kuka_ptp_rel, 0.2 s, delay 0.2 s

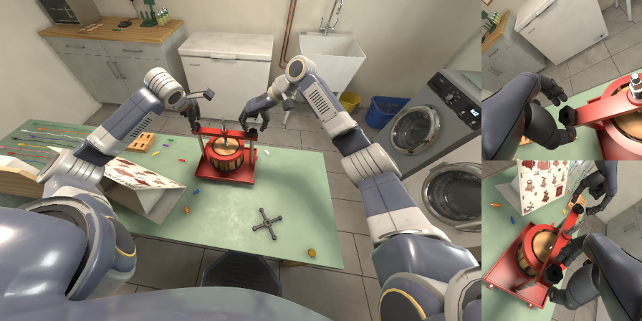R joints 7 75 -52 55 83 -86 -50, 565 32 1048, 0 0 -100, -1 100 0, 43, tips 15 18 124, 24 76 125, 6 76 125, -10 40 66, -22 39 60. L joints 51 72 -69 97 45 -87 47, 561 262 1048, 0 0 -100, -98 -21 0, 44, tips 15 -17 124, 23 -76 125, 6 -76 125, -10 -40 66, -21 -39 60. Torso joints 619. Base. Camera 107 12 1470, 58 9 -81, 15 -99 0

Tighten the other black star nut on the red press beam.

R: PTP_REL {A1 -0.01, A2 -0.09, A3 0.00, A4 0.06, A5 -0.02, A6 0.03, A7 -0.09}
R: GRIP(30.9)
R: SET_thumb({thumb_x 0.0, thumb_y 2.3, thumb_z -0.4})
R: SET_index({index_x 0.0, index_y -2.8, index_z 0.0})
R: SET_middle({middle_x 0.0, middle_y -3.2, middle_z -0.2})
L: PTP_REL {A1 -0.05, A2 -0.04, A3 -0.25, A4 0.11, A5 -0.35, A6 -0.21, A7 0.30}
L: GRIP(31.6)
L: SET_thumb({thumb_x 0.1, thumb_y -1.8, thumb_z 0.0})
L: SET_index({index_x 0.0, index_y 2.5, index_z 0.0})
L: SET_middle({middle_x 0.0, middle_y 2.5, middle_z 0.0})
